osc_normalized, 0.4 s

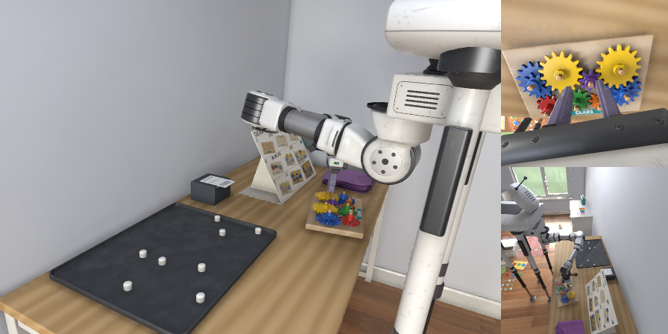R 508 -353 106, 1 -1 -100, 48 -87 1, 36. Base. Camera 59 761 553, 56 -77 -32, -80 -60 5

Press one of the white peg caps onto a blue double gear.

[0.291, 0.628, 0.133, 0.005, 0.007, 0.000, 0.35, 0.000, 0.000, 0.000]
